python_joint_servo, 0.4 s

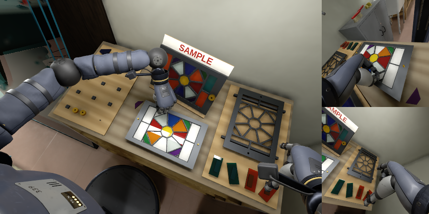R joints 11 106 0 119 91 -60 32, 460 -402 250, 0 0 -100, 100 0 0, 72, tips 15 -12 123, 15 106 124, 6 44 74, -10 40 66, -21 39 60. L joints 73 11 -77 64 108 -88 -69, 500 -17 47, -14 10 -99, 54 84 1, 0, tips 14 -40 123, 17 -51 125, 6 -44 67, -10 -42 59, -21 -41 54. Torso joints 672. Base. Camera 270 -194 708, 34 25 -91, 54 -84 -3
right.servo_j([0.200, 1.853, -0.007, 2.069, 1.584, -1.043, 0.558])
right.gripper.move(0.072)
right.move_thumb(0.015, -0.012, 0.123)
right.move_index(0.015, 0.106, 0.124)
right.move_middle(0.006, 0.044, 0.074)
right.move_ring(-0.010, 0.040, 0.066)
right.move_little(-0.021, 0.039, 0.060)
left.servo_j([1.272, 0.200, -1.344, 1.118, 1.889, -1.528, -1.208])
left.gripper.move(0.000)
left.move_thumb(0.014, -0.040, 0.123)
left.move_index(0.017, -0.051, 0.125)
left.move_middle(0.006, -0.044, 0.067)
left.move_ring(-0.010, -0.042, 0.059)
left.move_little(-0.021, -0.041, 0.054)
torso.move(0.672)
base.move(0.000, 0.000, 0.000)

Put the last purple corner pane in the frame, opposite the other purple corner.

right.servo_j([0.202, 1.853, -0.008, 2.070, 1.584, -1.043, 0.558])
right.move_index(0.016, 0.106, 0.124)
right.move_ring(-0.010, 0.041, 0.066)
left.servo_j([1.278, 0.238, -1.333, 1.185, 1.880, -1.493, -1.125])
left.move_thumb(0.015, -0.037, 0.123)
left.move_index(0.017, -0.055, 0.125)
left.move_middle(0.006, -0.044, 0.071)
left.move_ring(-0.010, -0.041, 0.061)
left.move_little(-0.021, -0.039, 0.056)
